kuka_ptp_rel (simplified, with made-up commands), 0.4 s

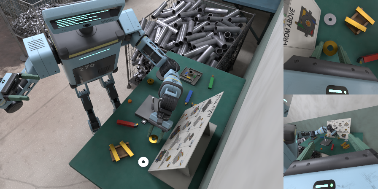R joints 18 45 64 137 -50 77 -19, 290 -331 354, 52 85 -7, 85 -53 1, 110. L joints 82 27 -52 82 -108 72 -25, 621 92 50, 24 -53 -81, -91 -42 0, 47. Torso joints 426. Base. Camera 1042 -206 1003, -56 31 -76, 49 87 -1

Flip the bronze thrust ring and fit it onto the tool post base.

R: PTP_REL {A1 -0.04, A2 -0.07, A3 -0.09, A4 -0.07, A5 -0.05, A6 0.05, A7 -0.11}
L: PTP_REL {A1 -2.83, A2 9.76, A3 4.70, A4 19.88, A5 -0.19, A6 5.52, A7 14.41}
L: GRIP(38.0)
